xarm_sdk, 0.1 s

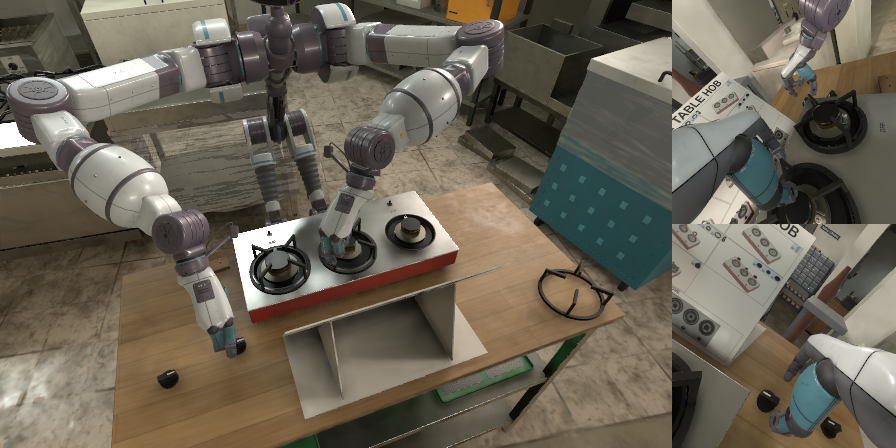R 843 -330 55, 6 0 -100, 100 5 6, 35, tips 21 20 153, 21 96 155, 9 54 92. L 754 -42 129, -3 1 -100, -70 71 3, 24, tips 22 -26 153, 22 -87 154, 9 -56 79. Base. Camera 1336 -237 817, -68 22 -70, 33 94 -2
right.set_servo_cartesian([843.4, -329.9, 55.4, 176.3, 0.1, 92.8])
right.set_gripper_position(248)
right.move_thumb(21.3, 20.0, 153.2)
right.move_index(21.1, 96.2, 154.7)
right.move_middle(8.5, 54.0, 92.4)
left.set_servo_cartesian([754.2, -42.2, 129.1, 178.3, -1.0, -135.3])
left.set_gripper_position(174)
left.move_thumb(21.5, -26.5, 153.3)
left.move_index(22.3, -86.8, 154.3)
left.move_middle(8.6, -55.7, 78.9)
base.move(0.0, 0.0, 0.0)

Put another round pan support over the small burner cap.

right.set_servo_cartesian([843.2, -330.0, 55.4, 176.3, 0.1, 92.8])
right.set_gripper_position(247)
right.move_thumb(20.9, 20.2, 153.1)
right.move_index(20.8, 96.5, 154.7)
right.move_middle(8.5, 53.8, 92.2)
left.set_servo_cartesian([753.7, -42.3, 129.0, 178.1, -1.0, -135.3])
left.set_gripper_position(65)
left.move_thumb(23.8, -55.1, 146.2)
left.move_index(26.3, -60.3, 146.2)
left.move_middle(8.6, -54.9, 79.5)
base.move(0.0, -0.1, 0.0)
